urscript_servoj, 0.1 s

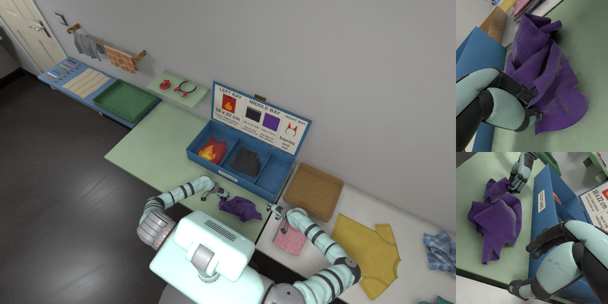R joints 55 46 -82 92 89 -29 -12, 437 -78 123, 3 8 -100, 35 93 9, 43, tips 12 11 104, 18 68 106, 3 67 106. L joints 16 37 -32 82 86 -60 -37, 409 209 32, 0 -1 -100, -43 90 -1, 0, tips 11 -39 102, 18 -44 105, 2 -42 104. Torso joints 402. Base. Camera -79 -102 1385, 48 28 -83, 51 -86 1
servoj([0.9604, 0.8045, -1.4268, 1.5999, 1.5474, -0.5124, -0.2105]) # right
rq_move(118) # right
set_thumb([0.012, 0.011, 0.104]) # right
set_index([0.018, 0.068, 0.106]) # right
set_middle([0.003, 0.067, 0.106]) # right
servoj([0.2775, 0.6401, -0.5657, 1.4307, 1.4983, -1.0494, -0.6412]) # left
rq_move(255) # left
set_thumb([0.011, -0.039, 0.102]) # left
set_index([0.018, -0.044, 0.105]) # left
set_middle([0.002, -0.042, 0.104]) # left
set_torso([0.402])
set_base([0.000, 0.000, 0.0000])

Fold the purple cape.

rq_move(117) # right
set_thumb([0.013, 0.012, 0.105]) # right
set_middle([0.004, 0.067, 0.106]) # right
servoj([0.2677, 0.6755, -0.5537, 1.5104, 1.4962, -1.0603, -0.5707]) # left
set_thumb([0.017, -0.064, 0.088]) # left
set_index([0.016, -0.024, 0.095]) # left
set_middle([0.004, -0.035, 0.099]) # left
set_base([0.000, 0.000, -0.0001])
